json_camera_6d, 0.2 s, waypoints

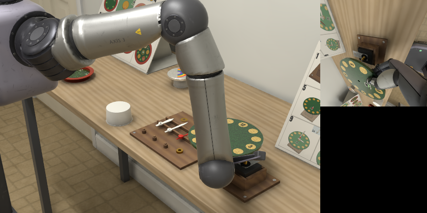R 149 103 1176, 14 -57 81, 4 82 57, 0, tips 13 34 104, 19 47 105, 5 47 104, -8 37 46. Base. Camera 747, -4 -88 -47
{"arm": {"position": [0.149, 0.103, 1.176], "rotation": [0.989, 0.046, -0.138, 0.042, 0.821, 0.570], "gripper": 0.000, "thumb": [0.013, 0.034, 0.104], "index": [0.019, 0.047, 0.105], "middle": [0.005, 0.047, 0.104], "ring": [-0.008, 0.037, 0.046]}, "base": [0.000, 0.000, 0.000]}

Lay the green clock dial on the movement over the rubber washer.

{"arm": {"position": [0.188, 0.131, 1.141], "rotation": [0.980, 0.074, -0.182, 0.046, 0.815, 0.578], "gripper": 0.000, "thumb": [0.020, 0.074, 0.075], "index": [0.015, 0.027, 0.094], "middle": [0.004, 0.028, 0.093], "ring": [-0.008, 0.036, 0.047]}, "base": [0.000, 0.000, 0.000]}
